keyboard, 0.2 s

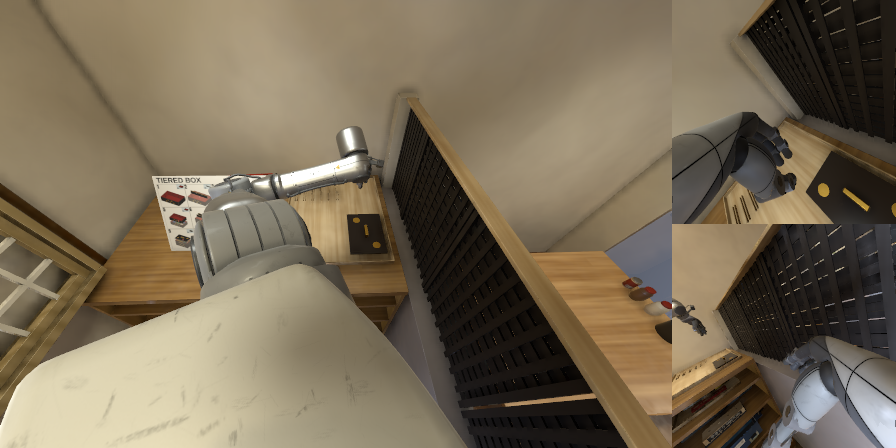R 152 639 -190, -37 52 77, 85 -14 50, 104, tips 9 -10 133, 25 112 135, 6 113 135, -11 113 131. L 95 517 662, -1 100 0, -36 0 -93, 20, tips 16 -34 133, 26 -72 135, 7 -69 134, -11 -43 70. Base. Head 64 48. Camera 764, 0 75 66, 100 0 0

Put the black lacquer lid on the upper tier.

L> d11 f10 s16 e8 z5
